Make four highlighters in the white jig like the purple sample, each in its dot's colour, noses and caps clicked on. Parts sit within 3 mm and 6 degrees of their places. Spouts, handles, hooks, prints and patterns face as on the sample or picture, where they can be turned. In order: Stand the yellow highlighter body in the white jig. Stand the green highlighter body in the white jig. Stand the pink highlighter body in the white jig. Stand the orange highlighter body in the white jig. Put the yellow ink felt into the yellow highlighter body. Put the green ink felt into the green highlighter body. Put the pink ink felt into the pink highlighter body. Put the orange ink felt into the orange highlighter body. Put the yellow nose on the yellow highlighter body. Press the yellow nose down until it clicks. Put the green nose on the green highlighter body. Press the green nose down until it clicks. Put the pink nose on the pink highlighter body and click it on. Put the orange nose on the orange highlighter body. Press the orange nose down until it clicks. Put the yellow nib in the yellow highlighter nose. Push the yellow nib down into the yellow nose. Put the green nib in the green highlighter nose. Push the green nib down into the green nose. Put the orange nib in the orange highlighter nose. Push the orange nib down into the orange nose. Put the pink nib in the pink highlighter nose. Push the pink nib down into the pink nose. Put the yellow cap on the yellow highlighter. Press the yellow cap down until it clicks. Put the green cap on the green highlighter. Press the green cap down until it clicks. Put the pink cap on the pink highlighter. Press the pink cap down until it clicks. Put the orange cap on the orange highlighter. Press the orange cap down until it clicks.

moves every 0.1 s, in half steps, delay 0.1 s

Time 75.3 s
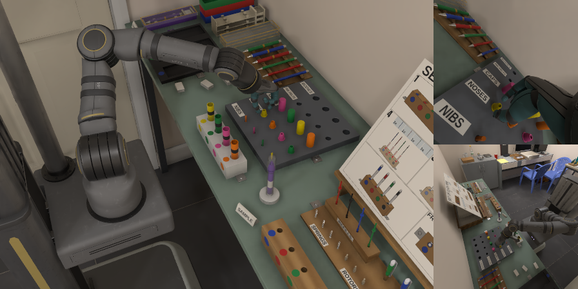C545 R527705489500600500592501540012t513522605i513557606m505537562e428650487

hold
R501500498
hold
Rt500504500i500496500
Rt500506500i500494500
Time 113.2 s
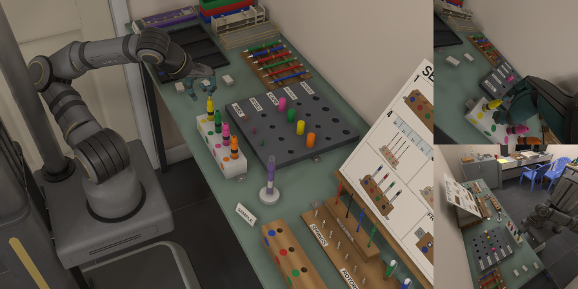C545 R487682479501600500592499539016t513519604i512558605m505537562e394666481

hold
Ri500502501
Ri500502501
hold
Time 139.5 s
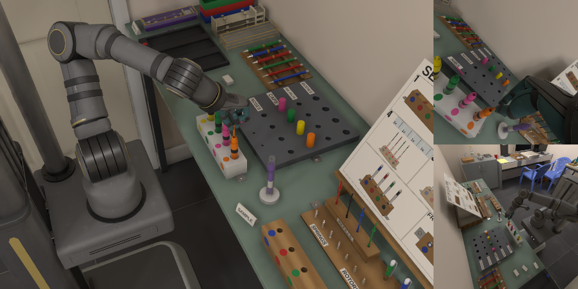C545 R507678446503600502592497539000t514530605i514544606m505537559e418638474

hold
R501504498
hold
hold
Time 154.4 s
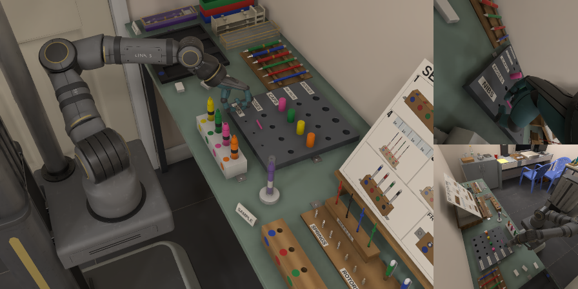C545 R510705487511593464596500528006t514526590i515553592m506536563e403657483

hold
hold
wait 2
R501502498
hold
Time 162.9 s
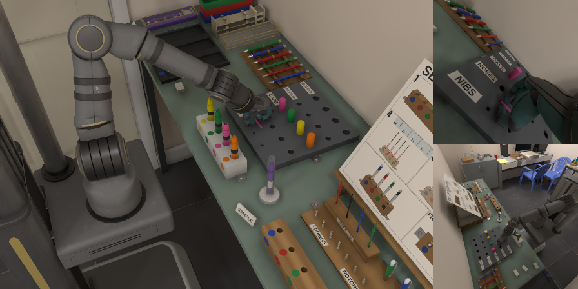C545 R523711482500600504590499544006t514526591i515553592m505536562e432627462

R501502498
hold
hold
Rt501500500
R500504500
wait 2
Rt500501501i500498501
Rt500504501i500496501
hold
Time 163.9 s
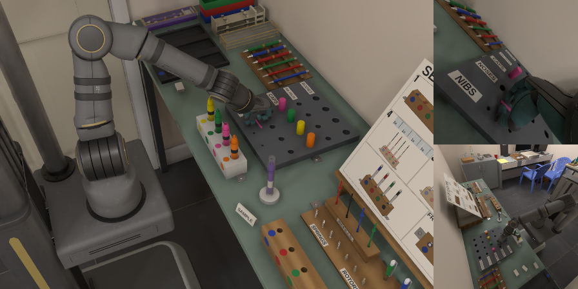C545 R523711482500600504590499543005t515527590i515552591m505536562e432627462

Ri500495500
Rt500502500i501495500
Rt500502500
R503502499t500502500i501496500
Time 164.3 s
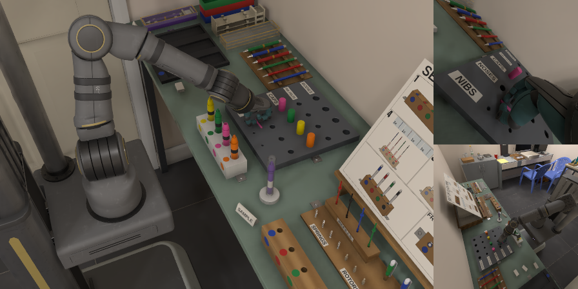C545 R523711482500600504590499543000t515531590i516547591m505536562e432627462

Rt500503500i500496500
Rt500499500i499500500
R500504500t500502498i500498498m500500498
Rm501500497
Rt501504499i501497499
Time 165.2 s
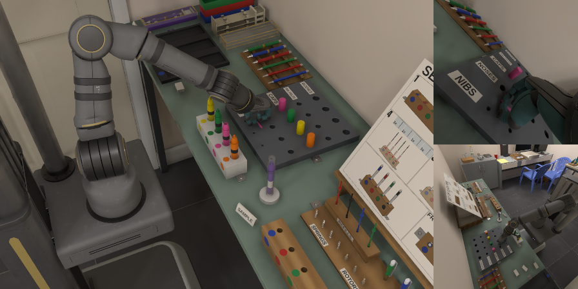C545 R523711482500600504590499543000t515532590i516545591m505536558e432627462

R501498498t500503499m500500498
R501496498
R501492498
R502490501m500501498
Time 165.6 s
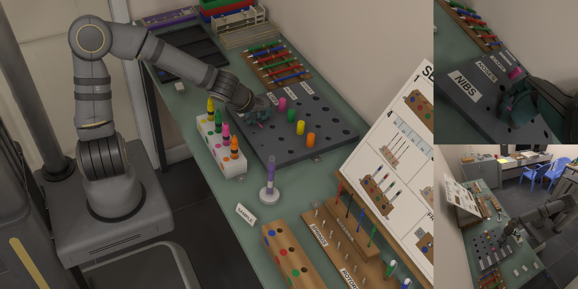C545 R523711481499600504590499543000t515532590i516545592m505536556e432627462

R502484501
R500480500
R501478498
R501480498
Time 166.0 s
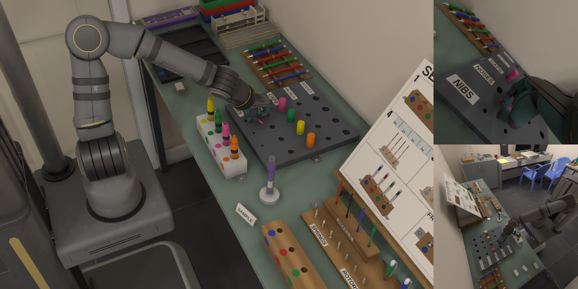C545 R523708482500600504590499544000t515532590i516545591m505537554e431627462

R501486498
hold
hold
hold
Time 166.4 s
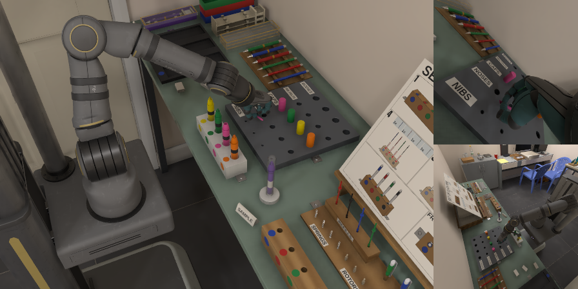C545 R523706482500600504590499544000t515532590i516545591m505537554e429627463

hold
R502500501
R503500504 B499498500
R503500508 B498497500
R504500509 B497496500
R504500513 B496495500
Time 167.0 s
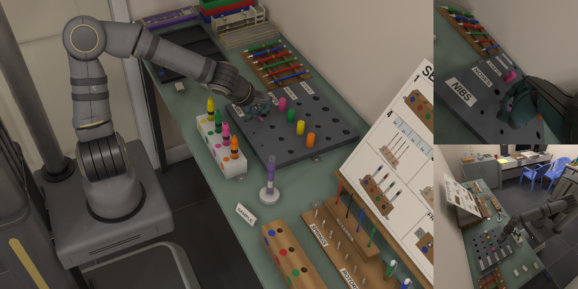C545 R523706482499600504590499543000t515532590i517545591m505537554e429628462

R505500516 B496493500
R503498520 B495492500
R504500522 B494491500
R505498525 B494490500
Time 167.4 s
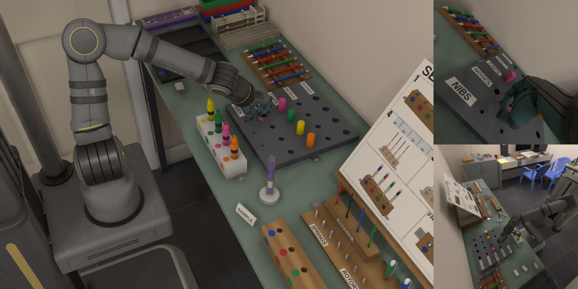C545 R523706481499600504590499543000t515532590i517545591m505537554e429629461

R507500526 B494490500
R508500529t501503499i500496498 B493489500
R506500532 B492488500
R508498533 B492487500
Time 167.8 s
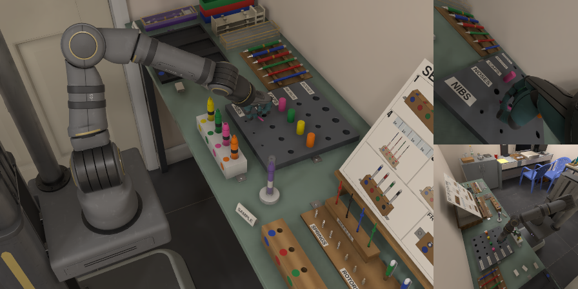C545 R523706481499600504590499544000t515532590i516545591m505537554e428630458

R509498534503500499500 B492487500
R508500536 B491486500
R507500535 B491486500
R507498538 B491486500
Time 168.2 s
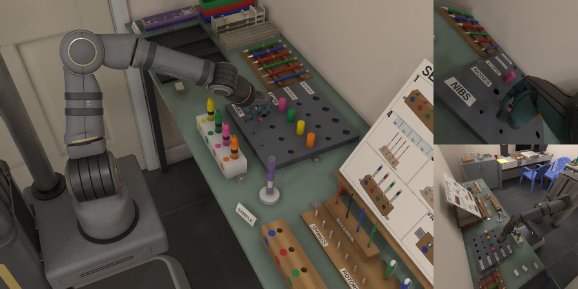C545 R523706481500600505590498543000t515532591i516544591m505537554e428633455

R507500538 B491486500
R507500538 B491486500
R508500536 B491486500
R507500538 B491486500
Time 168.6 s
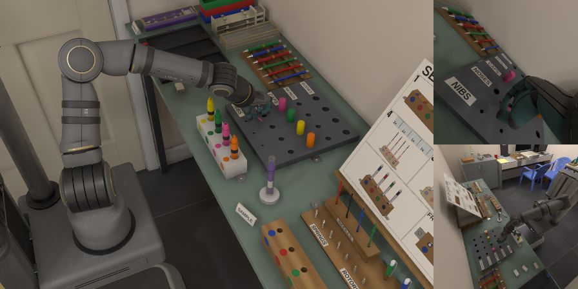C545 R523706481500600505590498543000t515532591i516544591m505537554e427636452

R508498536 B491486500
R507498535 B491487500
R508500533 B492488500
R508500533 B493488500
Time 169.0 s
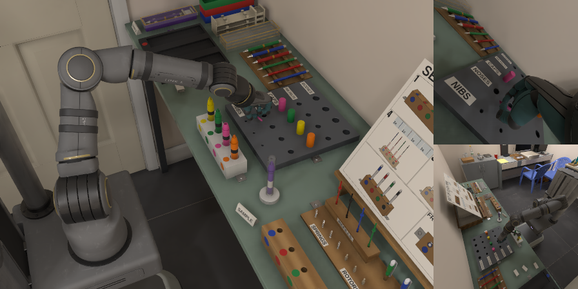C545 R523706481500600505590498543000t515532591i516544591m505537554e427639448

R507500531 B493489500
R506498528 B493489500
R505498525 B494490500
R507500522 B494491500
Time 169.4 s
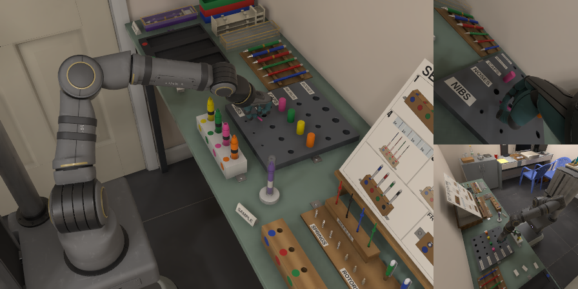C545 R523706481500600505590498543000t515532591i516544591m505537554e427642445

R505500521 B495493500
R502500517 B496494500
R504500513 B497495500
R504500509 B497496500
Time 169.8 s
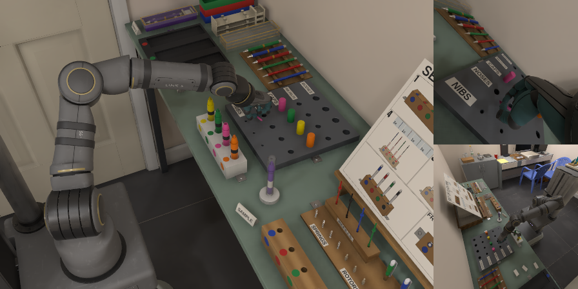C545 R523706481500600505590498543000t515532591i516544591m505537554e427644443

R503498506 B498497500
R502498505
hold
hold
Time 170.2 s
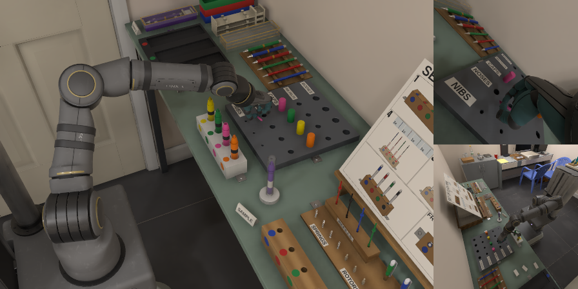C545 R523706481500600505590498543000t515532591i516544591m505537554e427645442

hold
hold
R501500498e509482487
Re518464469
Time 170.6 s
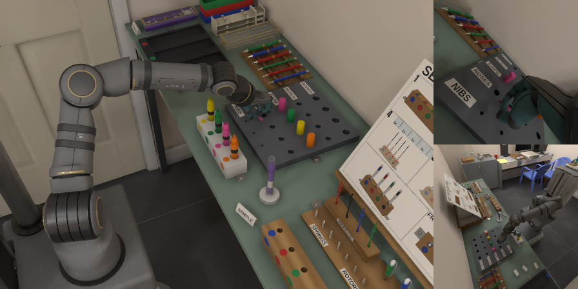C545 R523706482500600505590498543000t515532591i516544591m505537554e427645442

Re528454456
Re531456453
Re532460456
Re531466458
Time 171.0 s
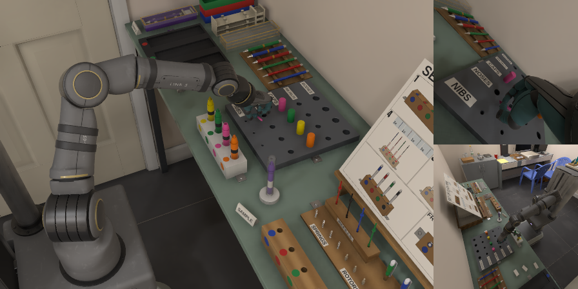C545 R523706482500600505590498543000t515532591i516544591m505537554e431638436

R501482498
R501462498503502499500e504482475
R497448496512506495500
R497448492522514489500
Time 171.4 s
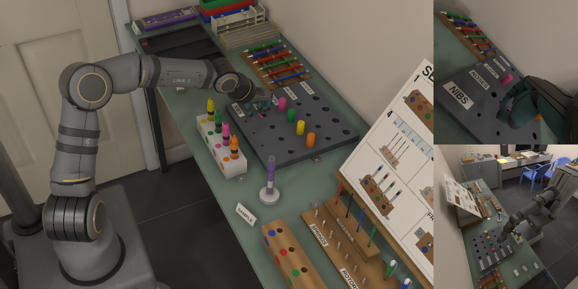C545 R523702482500600506590497543000t515532591i516544591m505537554e435633430

R495452488530520486500
R493458487532522485500
R491464486533522484500
R491468486533522484500
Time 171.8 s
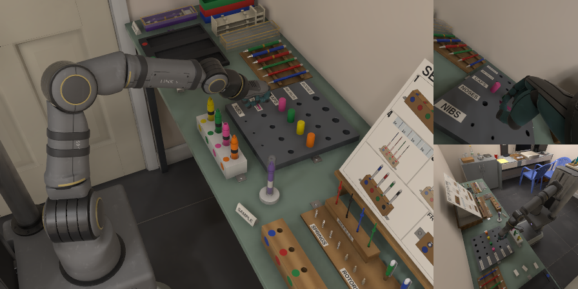C545 R522693481511597523594482530000t515532591i516544591m505537554e430628423

R491472486533524484500
R491474486533524484500
R489476486533524484500
R489476486533522484500
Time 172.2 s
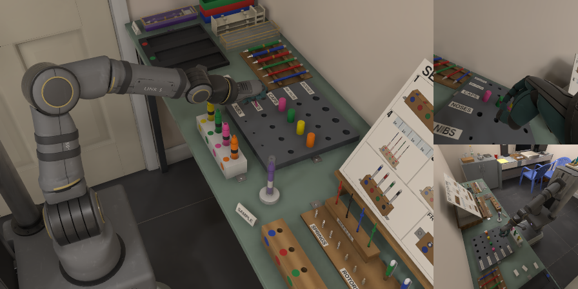C545 R521687479526588541594468510000t515532591i516544591m505537554e423626419

R489478486533522484500
R489480486532522483500
R489480486532524483500
R489480486533524484500
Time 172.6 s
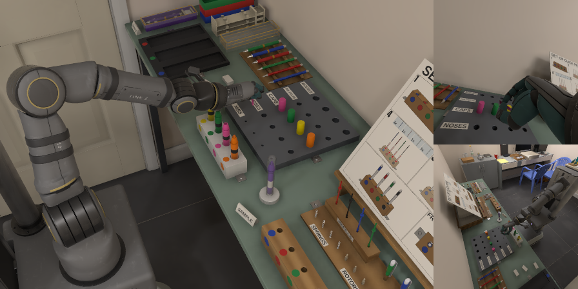C545 R519683477541574553590458490000t515532591i516544591m505537554e416626418

R488482485533522484500
R489484483533522484500
R489484483533522484500
R488484485533524484500t500504498
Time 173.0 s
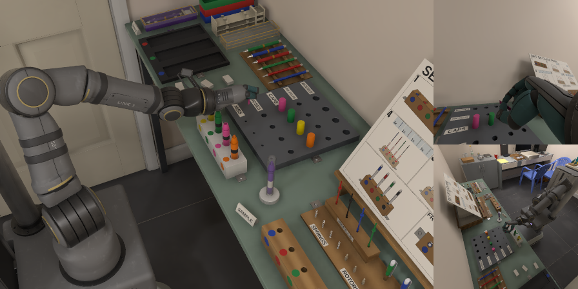C545 R517679474556557560582453468000t515532591i516544591m505537554e410628420

R488486485534524482500
R487486486534522482500
R488486485533522484500
R488486485533522484500
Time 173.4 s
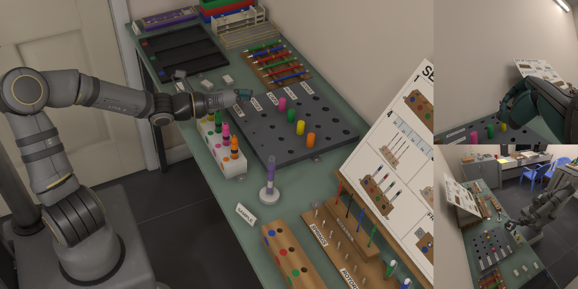C545 R515676472570537561571454446000t515532591i516544591m505537554e405632424

R486488484533524484500
R486490484533524484500
R486490484533522484500
R487490482533522484500
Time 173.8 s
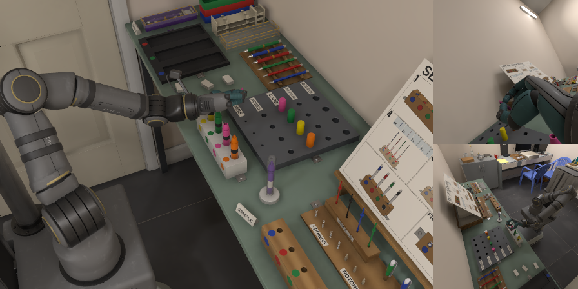C545 R512673469582516556557461428000t515532591i516544591m505537554e402637428

R486490479532524483500
R483490480533524484500
R482492479533522484500
R482494477533522484500
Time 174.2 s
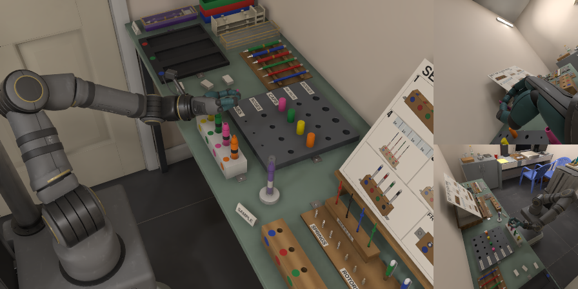C545 R509670465589496544542472413000t515532591i516544591m505537554e400641432

R482498475533522484500
R480502474533524484500
R479512476533524484500
R481524476533522484500
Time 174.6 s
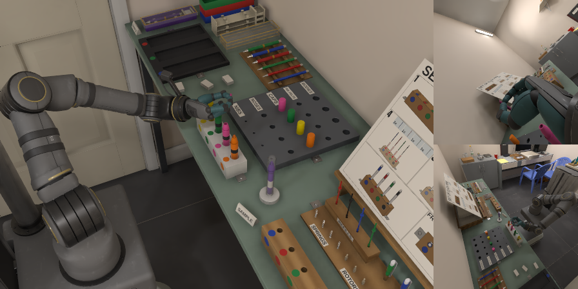C545 R506670460593478529527488404000t515532591i516544591m505537554e399645435

R487538482525518486500
R493548487
R498540495505504498500
R502522496
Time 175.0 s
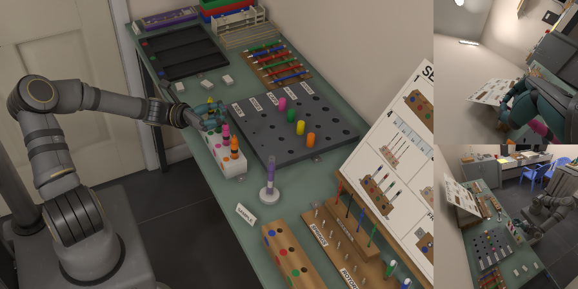C545 R503676457593468516517500401000t515532591i516544591m505537554e400651441

hold
hold
hold
R499506497
R496512498
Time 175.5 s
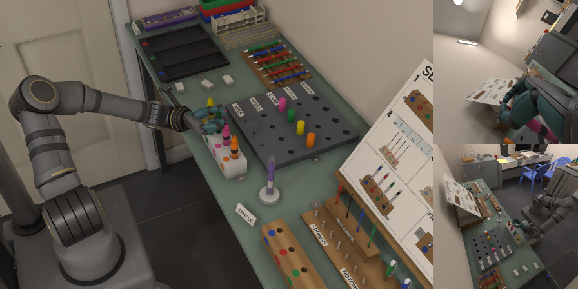C545 R503678457594468516517500401000t515532591i516544591m505537554e400653442

R496514498
R500512500
R503510499
R503508499
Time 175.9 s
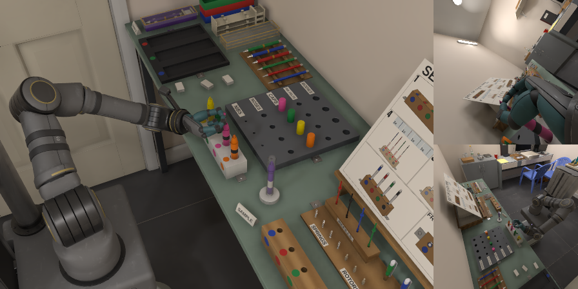C545 R502681457594468516517500401000t515532591i516544591m505537554e400654442

hold
hold
hold
R503500499
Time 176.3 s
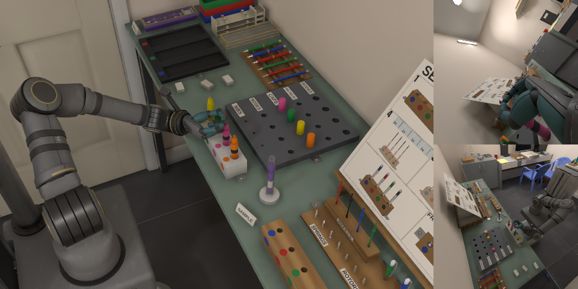C545 R502681457594468516517500401000t515532590i516544591m505537554e400654443

R504500500
R504502500
hold
hold
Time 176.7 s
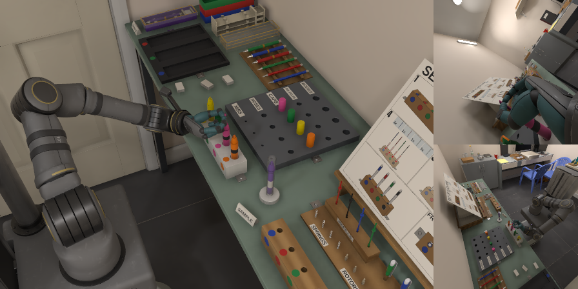C545 R503682457594468516516500401000t515532590i516544591m505537554e400655443

hold
hold
hold
hold
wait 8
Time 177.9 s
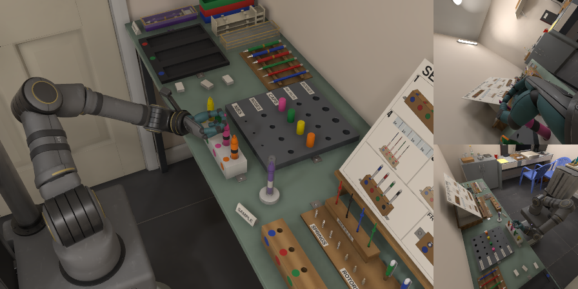C545 R503682457594468516517500401000t515532590i516544591m505537554e400655443

hold
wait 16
Rt499502499i500498499
Rt500501500i500499500
Rt500499500i500501500
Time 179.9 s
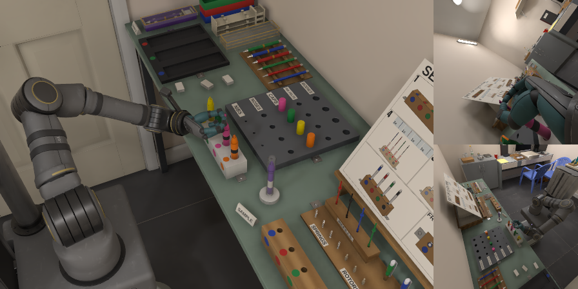C545 R503682457594468516517500401000t515532590i516544592m505537554e400655443

Rt500498500i500502500
Rt500497500i500503500
Rt500495500i499506500m500500501
Rt500494500i499508500m500499504
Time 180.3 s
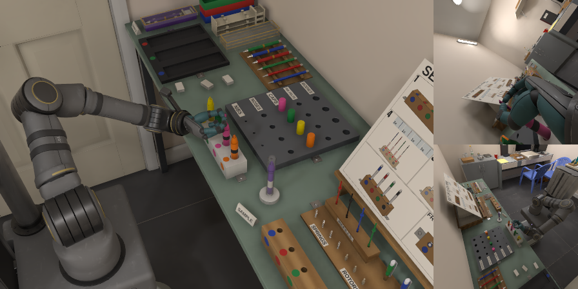C545 R503682457594469516517500401000t515530591i516546592m505537554e400655443

Rt500496500m500500505
Rm500500505
Rm500500505
hold
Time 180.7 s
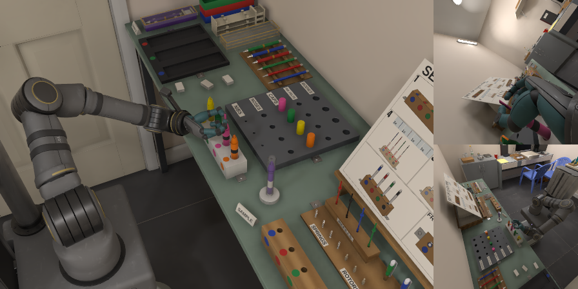C545 R503682457594468516517500401007t515525591i515554592m505537558e400655443

hold
hold
hold
Re507492499
Re517482498
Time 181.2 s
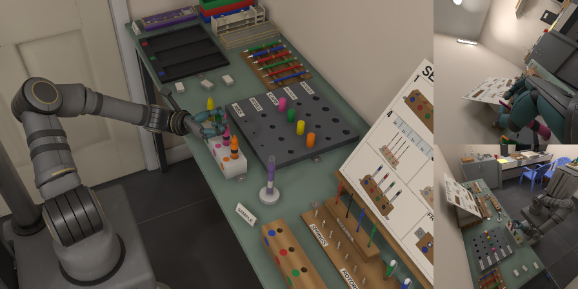C545 R503682457594468516517500401008t515525591i515554592m505536562e400655443

Re527474496
R499494497496496503500
R495484497488492505500
R491478495479486510500
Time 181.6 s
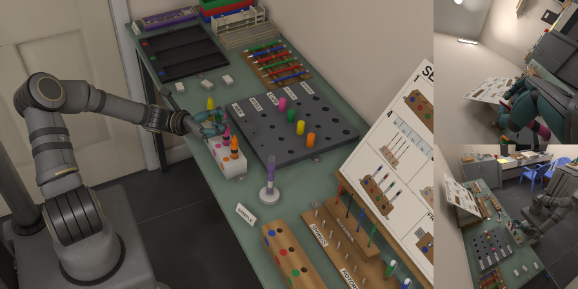C545 R502681457594470517518499402008t515525591i515554592m505536562e404651442

R494480495472482515500
R498484495468480517500
R501484494468480519500
R501486494468480519500e501450446
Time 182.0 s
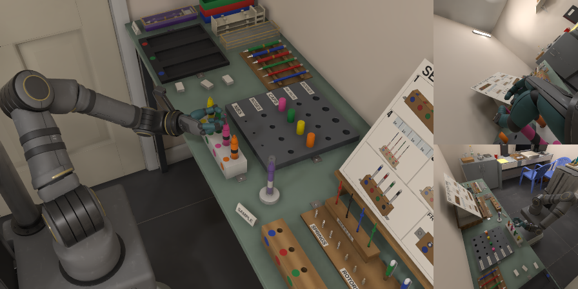C545 R501678457593482532529484406008t515525591i515554592m505536562e400644435

R501486494468480519500e517440437
R501486494467478516500e529436432
R503486495467478516500
R503486495468478517500
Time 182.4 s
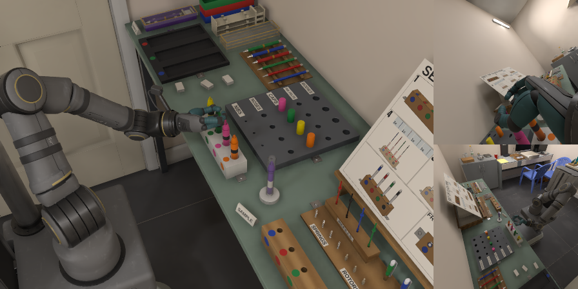C545 R501676456589501546544469416008t515525591i515554592m505536562e403633424

R502486496468478517500
R502486496468478517500
R502494496468480517500e545464409
R504498497468480517500
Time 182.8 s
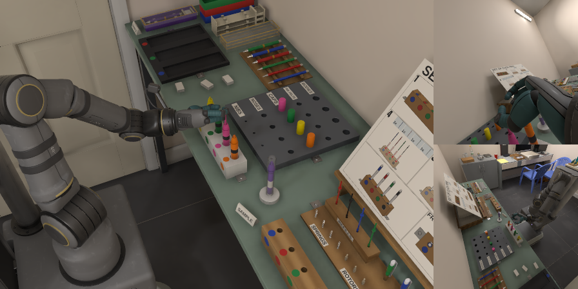C545 R501674456581521555559459430008t515525591i515554592m505536562e410623408

R504494497469480516500
R502484496469480516500
R502484496468480517500
R501486498468480519500
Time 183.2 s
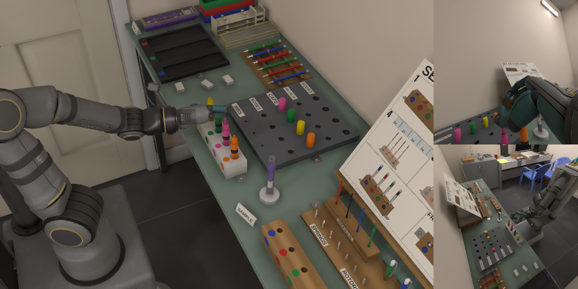C545 R501673456570541558571454447008t515525591i515554592m505536562e404623399

R501488498468480519500
R501488498468478519500
R503488499468478519500e477512484
R503488499466478518500e493504483
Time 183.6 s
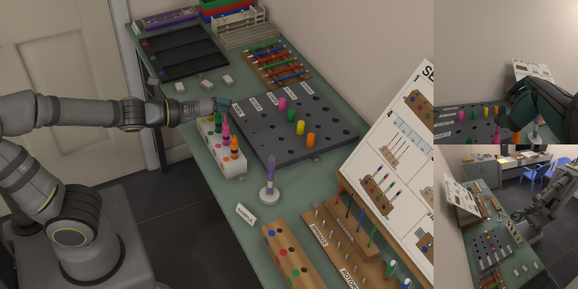C545 R500672456556561556583454467008t515525591i515554592m505536562e394627395

R502486501467478516500e515492467
R502484501468478515500e543478443
R502488501467478516500e569472428
R502492501465478520500e576474431
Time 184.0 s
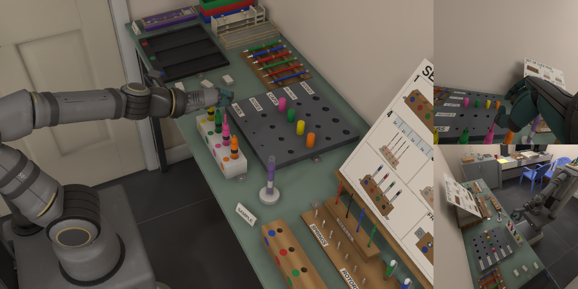C545 R500669456542576549590458488008t515525591i515554592m505536562e396626389

R502496501465478520500
R500496500465478520500
R500494500464478517500
R499494502466478518500
